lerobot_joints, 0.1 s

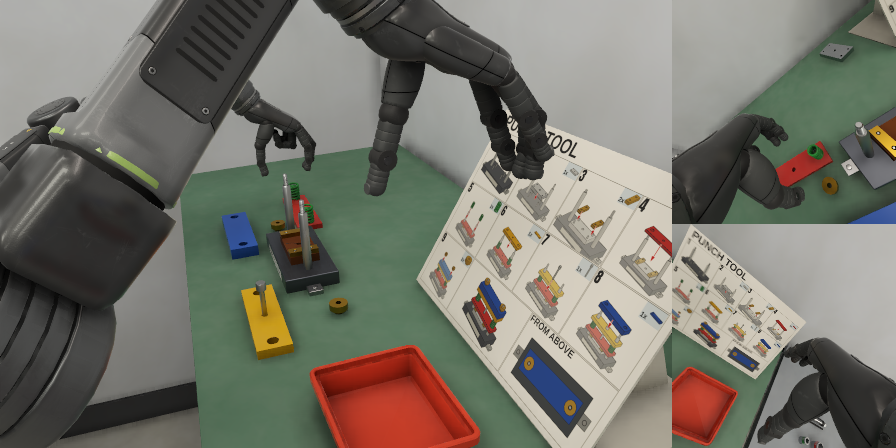R joints 130 31 -74 57 -101 98 -155, 614 -248 328, 0 0 -100, 100 0 0, 96, tips 15 -12 123, 21 106 124, 4 106 125, -13 107 122, -28 104 102. L joints 127 65 -103 78 90 -68 14, 594 449 126, 0 0 -100, -100 0 0, 68, tips 15 -5 124, 23 -88 125, 6 -88 125, -10 -40 63, -22 -39 57. Torso joints 183. Base. Camera 423 -657 483, 21 89 -40, 96 -26 -7
{"right_j1.pos": 130.0, "right_j2.pos": 30.7, "right_j3.pos": -74.1, "right_j4.pos": 57.3, "right_j5.pos": -101.4, "right_j6.pos": 97.6, "right_j7.pos": -154.9, "right_grip.pos": 100, "right_thumb_x.pos": 15.0, "right_thumb_y.pos": -12.0, "right_thumb_z.pos": 123.1, "right_index_x.pos": 21.1, "right_index_y.pos": 105.7, "right_index_z.pos": 124.2, "right_middle_x.pos": 4.0, "right_middle_y.pos": 106.3, "right_middle_z.pos": 125.3, "right_ring_x.pos": -12.5, "right_ring_y.pos": 106.7, "right_ring_z.pos": 121.6, "right_little_x.pos": -28.1, "right_little_y.pos": 104.4, "right_little_z.pos": 102.2, "left_j1.pos": 127.3, "left_j2.pos": 64.8, "left_j3.pos": -103.0, "left_j4.pos": 78.4, "left_j5.pos": 90.3, "left_j6.pos": -68.2, "left_j7.pos": 13.9, "left_grip.pos": 71, "left_thumb_x.pos": 14.7, "left_thumb_y.pos": -4.9, "left_thumb_z.pos": 124.1, "left_index_x.pos": 23.5, "left_index_y.pos": -88.4, "left_index_z.pos": 125.5, "left_middle_x.pos": 6.5, "left_middle_y.pos": -88.2, "left_middle_z.pos": 125.4, "left_ring_x.pos": -9.7, "left_ring_y.pos": -40.1, "left_ring_z.pos": 63.4, "left_little_x.pos": -21.6, "left_little_y.pos": -39.3, "left_little_z.pos": 57.2, "t1.pos": 182.6, "forward.pos": 0.0, "left.pos": 0.0, "turn_left.pos": 0.0}

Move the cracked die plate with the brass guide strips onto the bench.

{"right_j1.pos": 130.5, "right_j2.pos": 30.5, "right_j3.pos": -74.1, "right_j4.pos": 56.9, "right_j5.pos": -101.5, "right_j6.pos": 97.8, "right_j7.pos": -155.1, "right_grip.pos": 100, "right_thumb_x.pos": 14.9, "right_thumb_y.pos": -12.0, "right_thumb_z.pos": 123.1, "right_index_x.pos": 21.1, "right_index_y.pos": 105.6, "right_index_z.pos": 124.3, "right_middle_x.pos": 3.9, "right_middle_y.pos": 106.3, "right_middle_z.pos": 125.3, "right_ring_x.pos": -12.6, "right_ring_y.pos": 106.7, "right_ring_z.pos": 121.6, "right_little_x.pos": -28.2, "right_little_y.pos": 104.3, "right_little_z.pos": 102.2, "left_j1.pos": 134.9, "left_j2.pos": 65.9, "left_j3.pos": -106.0, "left_j4.pos": 89.0, "left_j5.pos": 89.7, "left_j6.pos": -72.4, "left_j7.pos": 23.2, "left_grip.pos": 70, "left_thumb_x.pos": 14.8, "left_thumb_y.pos": -4.9, "left_thumb_z.pos": 124.2, "left_index_x.pos": 23.6, "left_index_y.pos": -88.7, "left_index_z.pos": 125.5, "left_middle_x.pos": 6.7, "left_middle_y.pos": -88.2, "left_middle_z.pos": 125.4, "left_ring_x.pos": -9.7, "left_ring_y.pos": -40.0, "left_ring_z.pos": 64.6, "left_little_x.pos": -21.6, "left_little_y.pos": -39.3, "left_little_z.pos": 59.2, "t1.pos": 180.2, "forward.pos": -0.1, "left.pos": 0.1, "turn_left.pos": 0.0}
